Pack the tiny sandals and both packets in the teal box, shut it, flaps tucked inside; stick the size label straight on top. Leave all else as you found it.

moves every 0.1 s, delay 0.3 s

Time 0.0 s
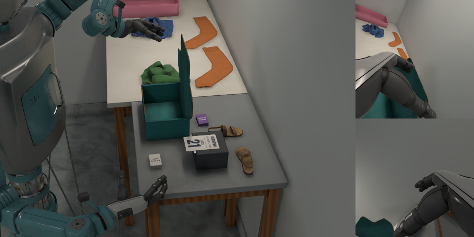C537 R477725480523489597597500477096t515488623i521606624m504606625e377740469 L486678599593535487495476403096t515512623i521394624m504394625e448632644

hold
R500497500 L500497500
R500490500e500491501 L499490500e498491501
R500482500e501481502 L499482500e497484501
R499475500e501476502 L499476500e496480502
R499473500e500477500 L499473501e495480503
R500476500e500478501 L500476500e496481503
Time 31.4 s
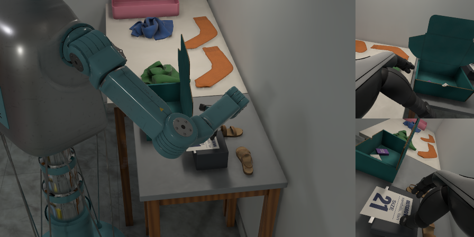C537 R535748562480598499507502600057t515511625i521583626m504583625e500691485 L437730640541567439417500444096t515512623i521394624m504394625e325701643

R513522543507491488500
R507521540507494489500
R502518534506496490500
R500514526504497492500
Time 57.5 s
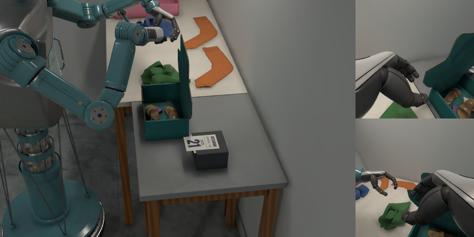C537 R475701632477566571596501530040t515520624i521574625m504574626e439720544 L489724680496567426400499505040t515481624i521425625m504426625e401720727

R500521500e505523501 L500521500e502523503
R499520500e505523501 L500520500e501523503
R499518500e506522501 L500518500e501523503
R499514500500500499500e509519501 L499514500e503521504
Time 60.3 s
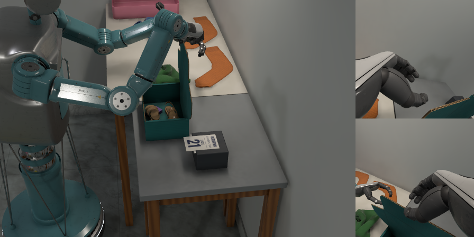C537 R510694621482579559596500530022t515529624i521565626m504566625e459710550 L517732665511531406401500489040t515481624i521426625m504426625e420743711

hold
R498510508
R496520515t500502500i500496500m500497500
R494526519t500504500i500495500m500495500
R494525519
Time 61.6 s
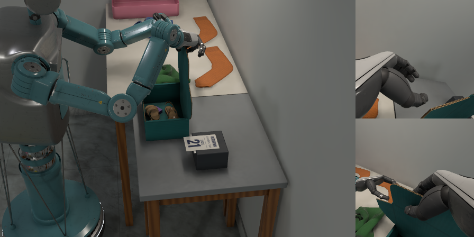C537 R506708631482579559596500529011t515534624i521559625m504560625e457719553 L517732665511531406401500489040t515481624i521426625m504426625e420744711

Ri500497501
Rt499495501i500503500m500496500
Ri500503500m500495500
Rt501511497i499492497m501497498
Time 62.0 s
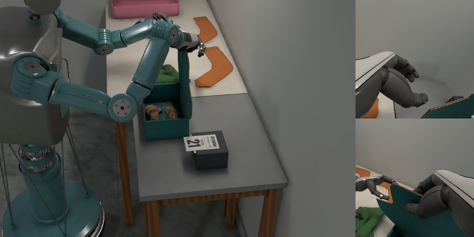C537 R506708631482579559596500529002t516539623i521556625m504556625e457719553 L517732665511531406401500489040t515481624i521426625m504426625e420744711

Rt502523491i499483494m501494496
Rt504530486i499478491m501493495
Rt503526487i499481491m500492495
R500501500m500492496
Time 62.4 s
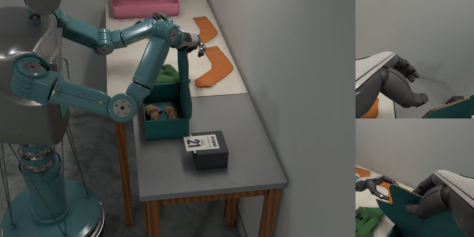C537 R506708631482579559596500529000t516539623i521553625m504552624e457719553 L517732665511531406401500489040t515481624i521426625m504426625e420744711

R500504500t503526488
R500508500i501481491 L499500499
R500510500 L494500496
R500511500 L488500494
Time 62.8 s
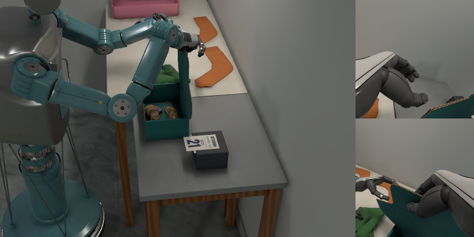C537 R506708631482579559596499529000t515540623i518553625m504552624e457720553 L517732665511531406401500489040t515481624i521426625m504426625e420744711

R501511500 L484500495
L482501497
L481501495
L481500491
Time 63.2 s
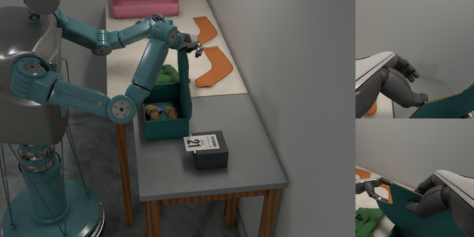C537 R506709631483578560596498529000t516540623i521553625m504551624e456721552 L513732663511531406401500488040t515481624i521426625m504426625e418745712

Rt501526487m501494497 L482499487t499502500
L485498484
L489498481t500504501
L493498480
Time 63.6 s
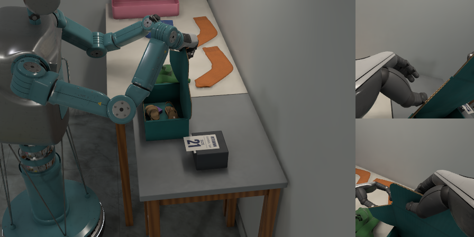C537 R506709631483578560596498529000t517540623i521553625m504551623e456721552 L505732661511531406401500488038t515479624i521426625m504426625e412749714

L496498480t502504501
L499498480t503500500i500503500m500503500
L501498478t503496500i500502500m500501500
L503498477t503490498i500506499m500503499
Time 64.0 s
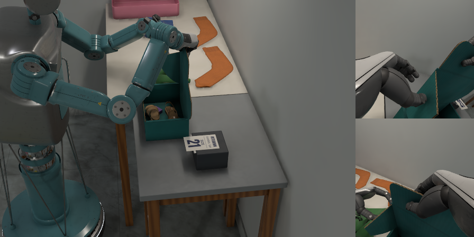C537 R506709631483578560596499529000t517540623i521553625m505551624e456721552 L500731653511531406401500488039t513480624i521426625m504426625e409752713

R500510501t500525488 L504499480t503481496i500511498m500506499
L506500485t503480495i500512497m500507498
L506500489t503483495i500511497
L505501491t502489497i499510498m500504499
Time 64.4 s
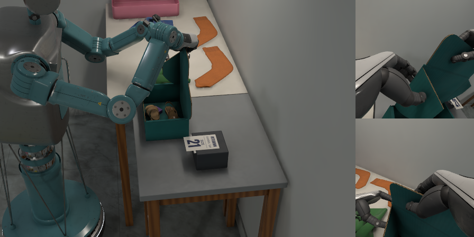C537 R506709631483578560596498529000t517540623i521553625m505551624e456721552 L501730644511531406401500489028t514473623i521431625m504429625e412753708

L505501494t501489497i499512497m500506499
L505501496i499511497
L504500496t501490497i500511497m500505499
L504500497t501489496i500511497m500505499
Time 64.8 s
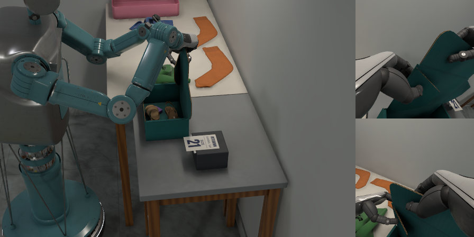C537 R506709631483578560596498529000t517540623i521553625m505551624e456721552 L503730640511531406401500488008t515460620i520438623m504436623e414752705

Rt499525488m499495498 L505501498t502488496i500511497
L506501498t502485494i500512496m500505499
L504501498t503482493i500512496m500505499
L502501497t503480492i500513495m500505499
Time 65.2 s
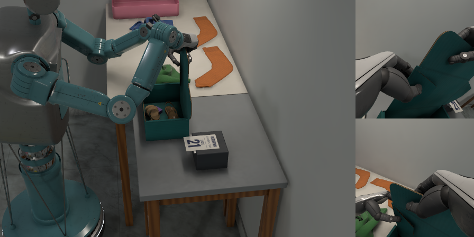C537 R506709631483578560596498529000t517541623i521553625m505551624e456721552 L504730640511531406401499488002t515459621i520443623m504441622e415752704

L501501497t503479491i499513495
Li499514495m500506498
Lt502479491
Li499514494
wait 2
R501511501 L500502497t501489496i500507498m500503499
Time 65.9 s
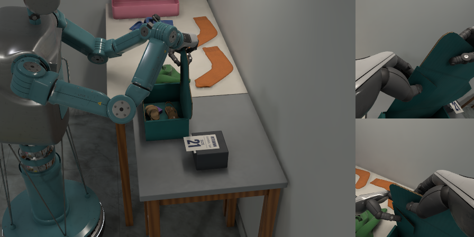C537 R506709631483578560596498529000t516541623i521553625m504552624e456721552 L505730640511531406401500488001t514460622i520444624m504443623e415752704

R502510500499501502500 L499502497500501500500t501500500i501500500m501500500
L498502497t500501500i501499500m500499500
L497502498i501501500m500500499
R501510500498500501500 L496501503t500501500i500501500
Rt498519492i499485493m501496498 L496501509m500501500
R501507500t499507498i500495498m500499500 L496502516t501507500i500496499m500495500
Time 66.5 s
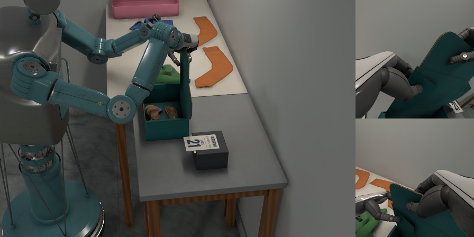C537 R507709631483578560596499528000t516541623i521553625m504551624e457721552 L504730640511531405401500489005t514461622i520441624m504441624e415752705

R502504500t500499500i500501500m500501500 L496500523501501500500i500498499m500498500
R502501500t500499500i500501500m500502500 L497491528505501501500t501513501i500491499m500492499
R501499498t500501500m500500499 L500479527511502501500t501508502i500494500m501495500
R501497485501500500500t499501500m500501500 L503465521517504501500i500493500m501495500
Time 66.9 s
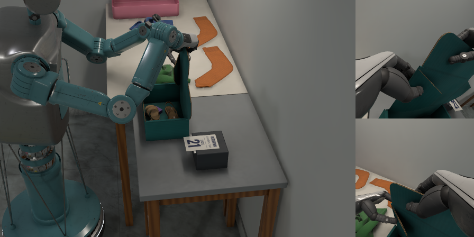C537 R507709631483578560596499528000t517539624i521554625m504552624e457720553 L502730644510531405401500489015t514466623i521437625m504436625e412752709

R503497469503501500500t499497499i500503500m500503500 L506456511522505501500t500500501i500500501m500501501
R505497455504502501500t499489500i500511500m500510500 L508454496525506501500t500496500i500500501m500500501
R506498447505503502500t499481500i500517500m500517501 L509459482524506501500t501490498i500505500m500502500
R506497445505503502500t499486501i500514500 L508474466518506501500t500499500i500503500m500502500
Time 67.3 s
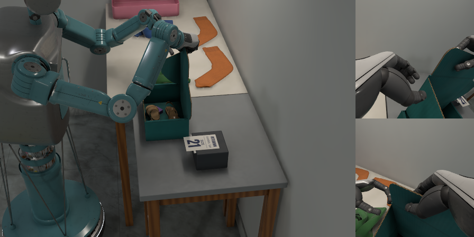C537 R507708627483578560596500528001t517538624i521555625m504553624e456721549 L502720655506548412400500493031t515475624i521429625m504430624e421737716

R506498445505502501500t499499500i500501500m500503501 L507489452512505500500t500502500
R507499446505502501500t499500500i500501500m500503500 L506499446509504499500
R511501447507503502500t500497500i500504500m500505500 L506502446507503499500t500499500i500502500m500502500
R522509455511504503500m500507500 L505503449505502499500t500497500i500505500m500505500
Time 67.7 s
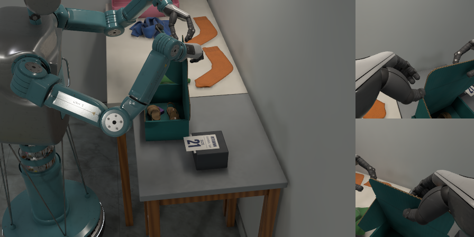C537 R510706605484573566597500524033t515522624i521571625m504569625e451724535 L505707645498572431400499502022t516470624i521432625m504432625e436719708

R532520463514504503500 L505503453503501500500
R534530471517505503500 L504503457t500497500i500504500m500504500
R530538477519505503500 L504502462t500495499i500504499m500501499
R519543485518504503500 L503502470500500499500t499500500i500502500m500501500
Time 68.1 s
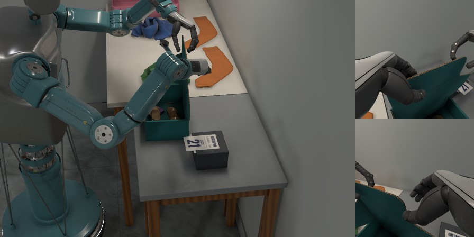C537 R517708585485563576598500519038t515521624i521574625m504573625e447726528 L508707623496578438400500507020t516471624i521435625m504436625e442713693

R508543492516504502500 L502501478t500498499i500503499m500501499
R501535496512503501500 L501501489t501491497i500506498m500504499
R499524498508502501500 L500500496t500501500i501500500m500499500
R499512499 Lt500496499i500503499m500501500
